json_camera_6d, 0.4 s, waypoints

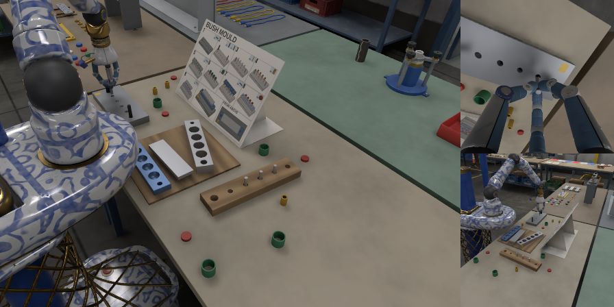R -436 -252 1251, -4 75 66, -48 -59 65, 4, tips 0 -8 146, 9 5 146, -10 6 146. Base. Camera 707, 3 -76 -64
{"arm": {"position": [-0.436, -0.252, 1.251], "rotation": [-0.878, 0.288, -0.382, -0.477, -0.592, 0.649], "gripper": 0.004, "thumb": [0.000, -0.008, 0.146], "index": [0.009, 0.005, 0.146], "middle": [-0.010, 0.006, 0.146]}, "base": [0.000, 0.000, 0.000]}

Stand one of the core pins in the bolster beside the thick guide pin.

{"arm": {"position": [-0.435, -0.234, 1.266], "rotation": [-0.878, 0.289, -0.382, -0.477, -0.598, 0.643], "gripper": 0.015, "thumb": [0.000, 0.010, 0.135], "index": [-0.017, -0.007, 0.126], "middle": [0.016, -0.008, 0.127]}, "base": [0.000, 0.000, 0.000]}
